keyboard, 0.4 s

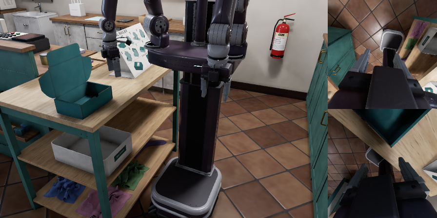R -245 436 1172, 5 100 2, -48 1 88, 90. L 186 401 828, 5 99 9, -90 0 44, 70. Base. Camera 602, 0 49 87, 100 0 0

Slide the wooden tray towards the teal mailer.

R> a11 f25 w77 q16
